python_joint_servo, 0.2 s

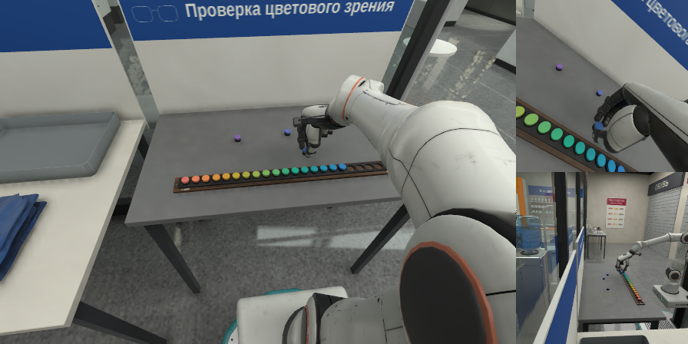R joints 16 -13 124 10 37 -39, 551 -75 79, 5 0 -100, 100 0 5, 15, tips 22 49 176, 34 86 178, 9 85 178, -15 61 80, -31 59 72. Torso joints 318. Base. Camera 20 147 564, 67 -8 -73, -11 -99 0
arm.servo_j([0.276, -0.222, 2.157, 0.177, 0.647, -0.672])
arm.gripper.move(0.015)
arm.move_thumb(0.022, 0.049, 0.176)
arm.move_index(0.034, 0.086, 0.178)
arm.move_middle(0.009, 0.085, 0.178)
arm.move_ring(-0.015, 0.061, 0.080)
arm.move_little(-0.031, 0.059, 0.072)
torso.move(0.318)
base.move(0.000, 0.000, 0.000)

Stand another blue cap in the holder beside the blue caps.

arm.servo_j([0.423, -0.213, 2.145, 0.276, 0.713, -0.906])
arm.gripper.move(0.000)
arm.move_thumb(0.022, 0.057, 0.174)
arm.move_index(0.033, 0.082, 0.177)
arm.move_middle(0.009, 0.081, 0.176)
